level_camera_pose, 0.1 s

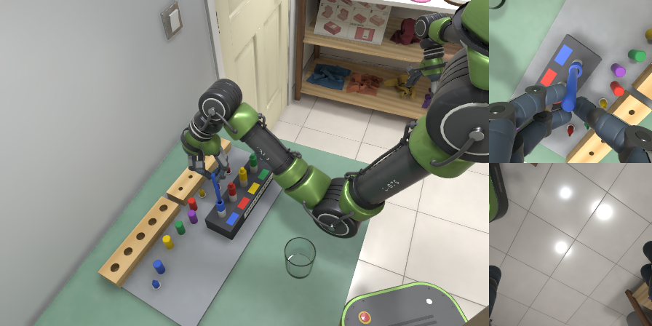R 564 853 1001, 0 100 0, -21 0 98, 126, tips 0 -75 146, 12 74 147, -12 74 147. L -134 701 564, 9 99 -4, -99 10 4, 2, tips 0 10 146, 12 -12 147, -12 -5 146. Base. Camera 935, -6 76 65, 100 8 0
R641713500500600500479500598126t500500500i500500500m500500500 L466675391509599496401510504002t500500500i500500500m500500500 B500500500

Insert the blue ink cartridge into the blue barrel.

L467676391507600499400507504000t500496498i500506498
